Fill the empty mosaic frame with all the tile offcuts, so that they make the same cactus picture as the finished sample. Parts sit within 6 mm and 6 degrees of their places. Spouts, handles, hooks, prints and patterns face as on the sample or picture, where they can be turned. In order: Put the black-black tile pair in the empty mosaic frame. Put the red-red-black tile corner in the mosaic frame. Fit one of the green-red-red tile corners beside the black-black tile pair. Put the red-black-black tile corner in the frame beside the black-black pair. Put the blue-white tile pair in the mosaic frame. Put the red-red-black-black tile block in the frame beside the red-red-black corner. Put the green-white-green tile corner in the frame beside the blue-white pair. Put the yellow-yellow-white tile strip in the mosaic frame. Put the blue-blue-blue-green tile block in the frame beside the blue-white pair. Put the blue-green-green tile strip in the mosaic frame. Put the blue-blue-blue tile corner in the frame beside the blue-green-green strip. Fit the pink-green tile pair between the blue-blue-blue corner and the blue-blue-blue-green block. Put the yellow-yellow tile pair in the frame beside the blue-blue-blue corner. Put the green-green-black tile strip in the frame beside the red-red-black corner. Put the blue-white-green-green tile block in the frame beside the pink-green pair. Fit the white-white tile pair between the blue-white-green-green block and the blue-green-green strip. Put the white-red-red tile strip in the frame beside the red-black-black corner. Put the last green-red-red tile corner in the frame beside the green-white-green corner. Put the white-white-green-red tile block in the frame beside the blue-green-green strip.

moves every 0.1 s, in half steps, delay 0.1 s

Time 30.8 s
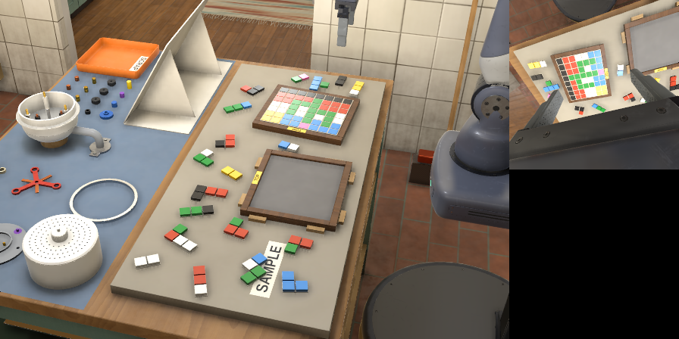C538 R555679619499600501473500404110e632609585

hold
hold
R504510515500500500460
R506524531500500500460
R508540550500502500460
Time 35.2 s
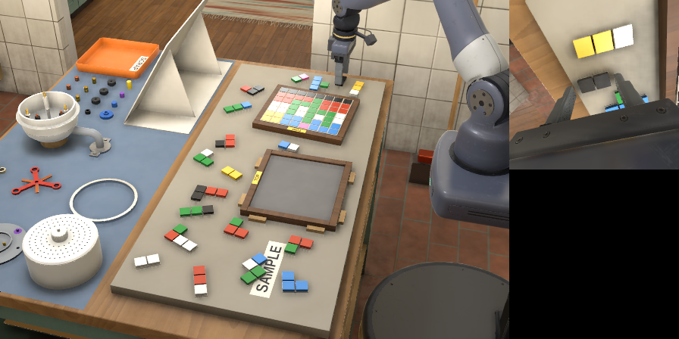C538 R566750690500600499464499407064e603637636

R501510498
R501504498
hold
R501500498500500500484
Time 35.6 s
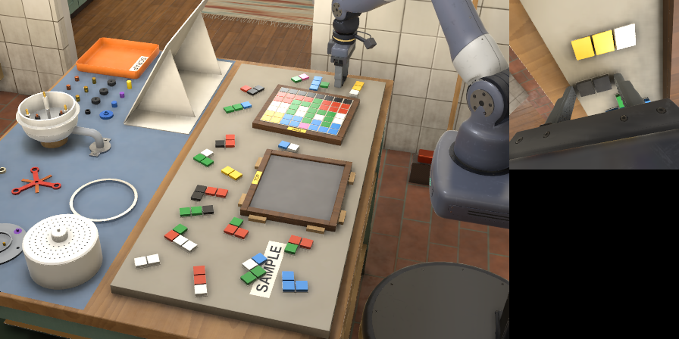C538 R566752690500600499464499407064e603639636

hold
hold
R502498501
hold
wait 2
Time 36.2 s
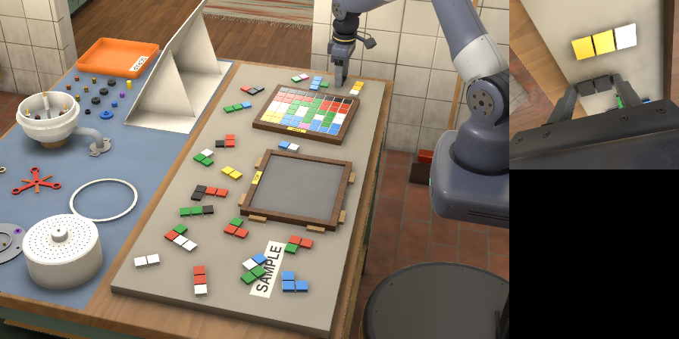C538 R566752690500600499464499407052e603639637

hold
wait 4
R501486498
R500472496
R498462484
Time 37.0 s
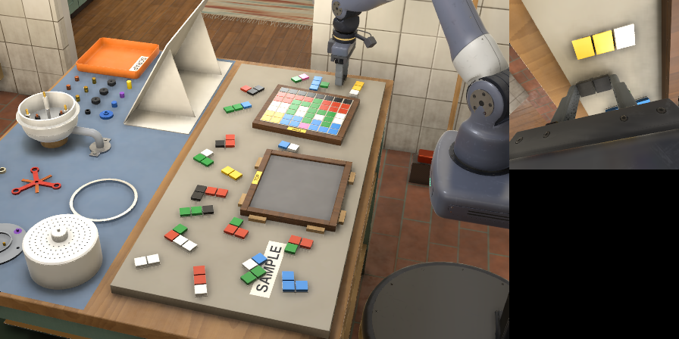C538 R566749689500600499464499407051e603637635

R498460466
R493468438
R489482412
R487490398500498500500
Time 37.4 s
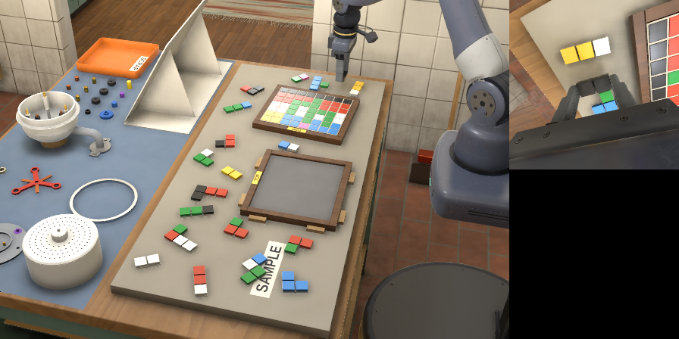C538 R564743677500600500464500407051e605630626

R487494396
R487498398500498500500
R488500398500496500500
R488498398
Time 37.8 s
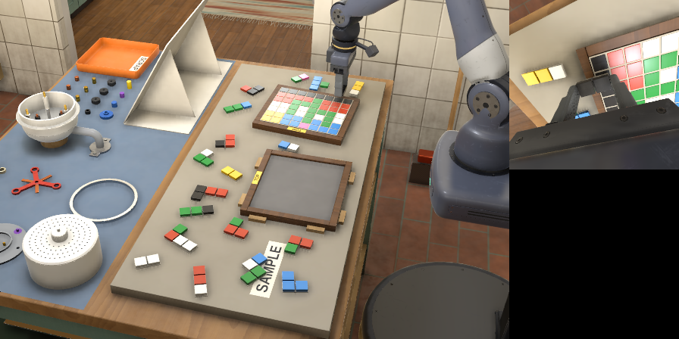C538 R561742655500600500466500406051e605623614

R487498396
R487498398498498499500
R488500398498496499500
R488500398
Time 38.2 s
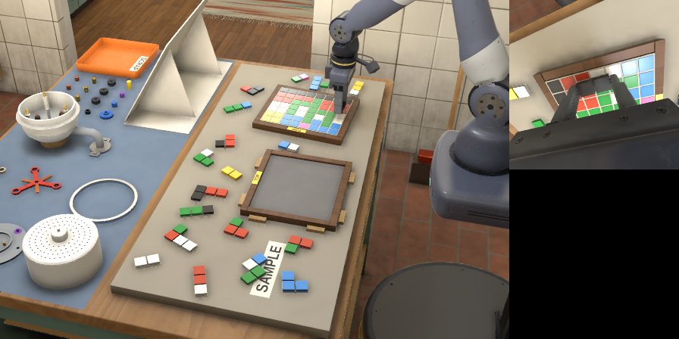C538 R558742632501600500468500405051e605619603

R487498396499498502500
R486498399499498502500
R487500398498496499500
R488500400
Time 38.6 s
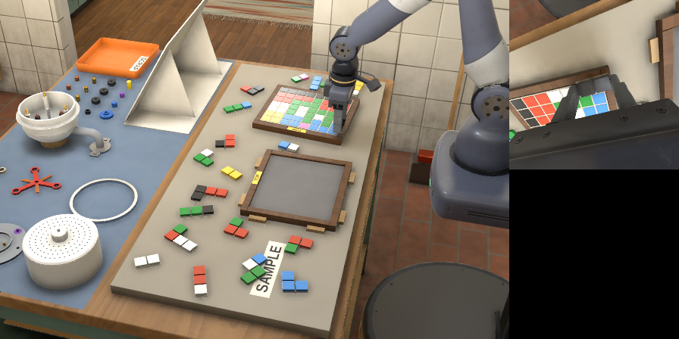C538 R555742609500600500470500405051e604617593

R488498400
R487498398499498502500
R487500398499496502500
R486500399
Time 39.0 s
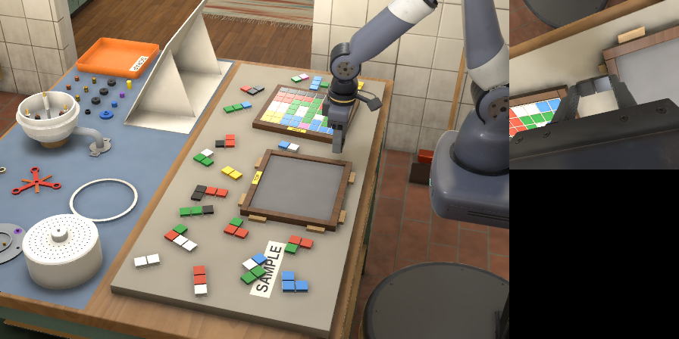C538 R552742587500600500472500404051e604617583

R485500401498498499500
R488504409
R489506423
R491510446497498501500
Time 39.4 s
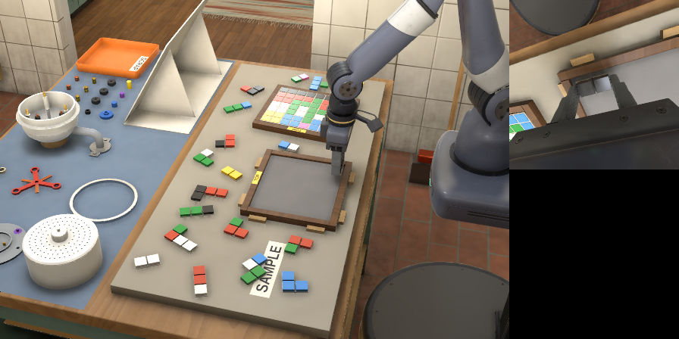C538 R549743567501600500472500404051e601618575

R493512466
R498510484
hold
hold
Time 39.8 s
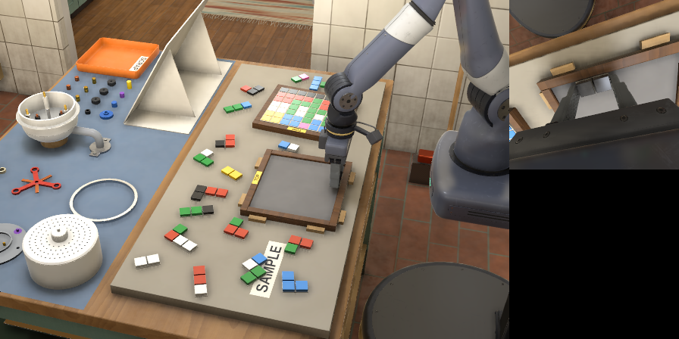C538 R548745562500600499473499404051e599620573

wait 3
R501498503
hold
R501500503
R501500503
hold
hold
R496502498502502501500
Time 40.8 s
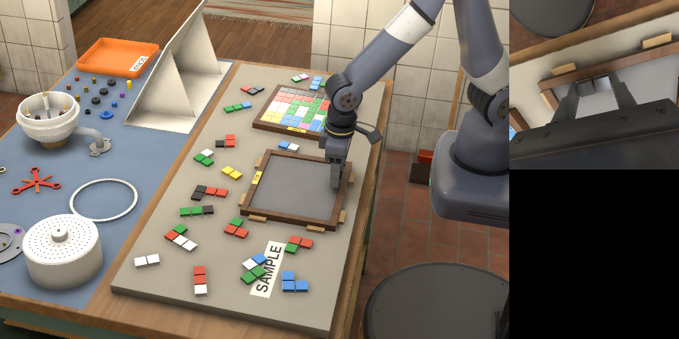C538 R548745563500600499473499404051e599620573

R493506497
R495510498
R498512499
R500510500
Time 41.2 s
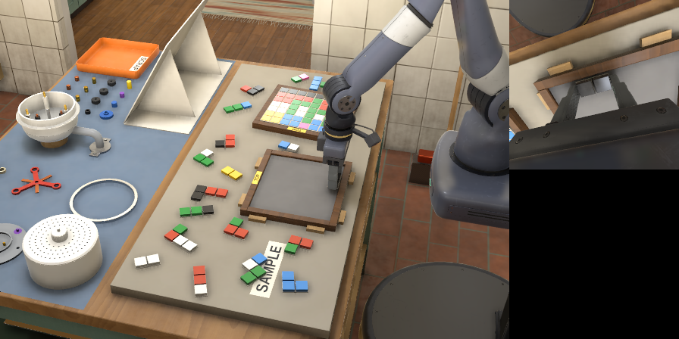C538 R547747562500600500472500404051e597621572

R502508501
R502504501
hold
hold
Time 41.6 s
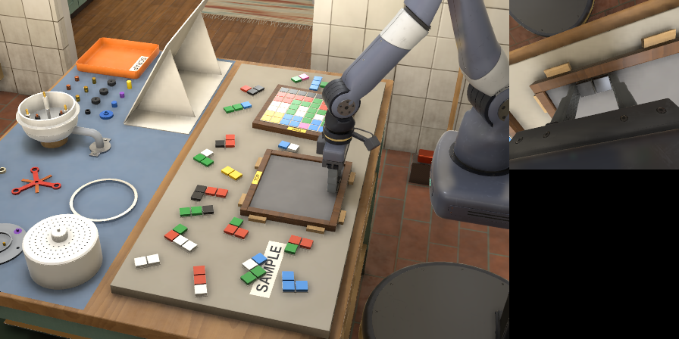C538 R547749562500600500472500404051e596622572

R502500501500500500510
R502500501500500500506
hold
hold
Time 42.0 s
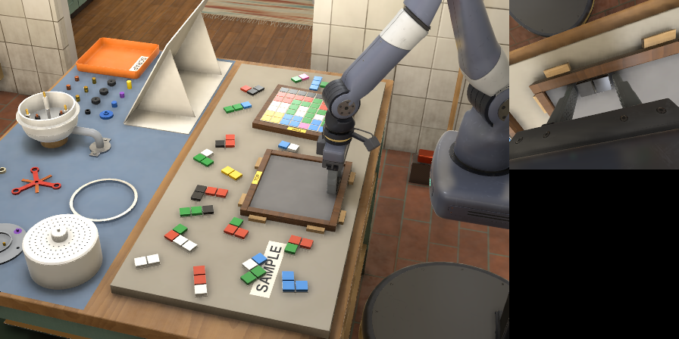C538 R547749562500600500472500404057e596622572

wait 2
R501486503
R498474505500502500500
R480476520500506500500
R458482536500514500480
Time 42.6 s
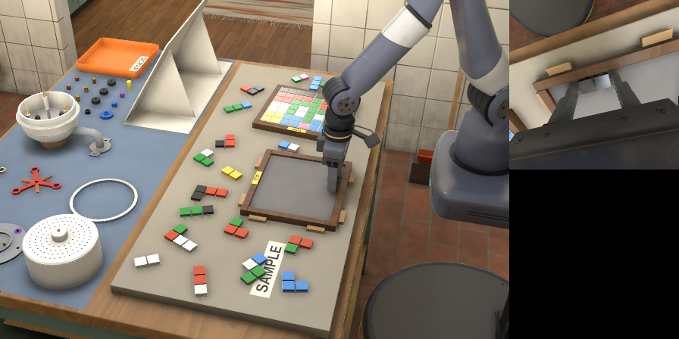C538 R547746562500600500472500404057e597621572

R436492555500528500500
R423496564500540500500
R415498572500548500500
R415500574502552501500
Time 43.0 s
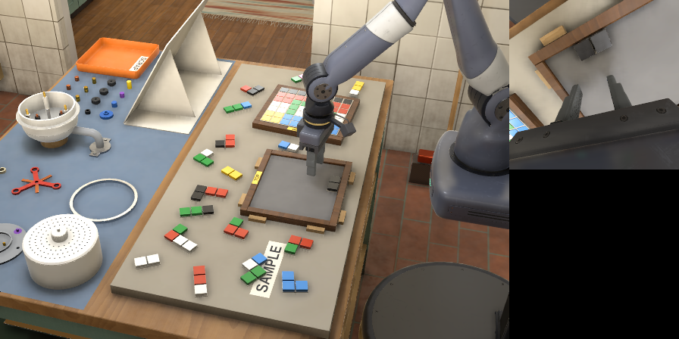C538 R534744573500600500454500411038e592624577

R415500574502554501500
R415500572500552500500
R415498572499552502500
R415500574501554503500
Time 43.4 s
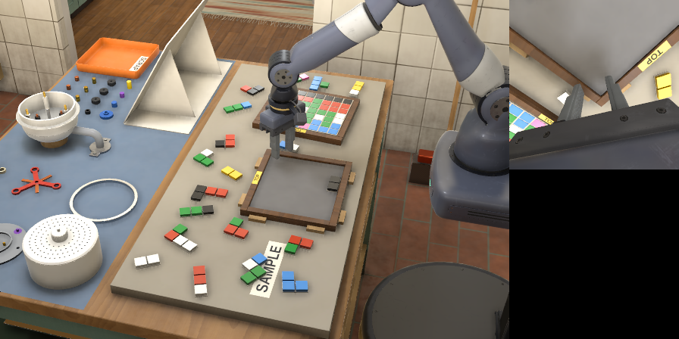C538 R515744589501600500423500436037e580632585

R415500574502554501500
R418500571500552500500
R422504566502550501500
R433508558501544503500
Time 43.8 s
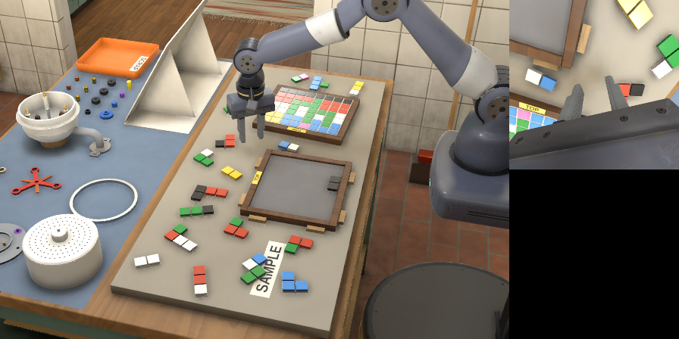C538 R496744605501600499404500472037e569645593

R451514542501532503500
R472516525499518502500
R489510510500508500500
R498500504
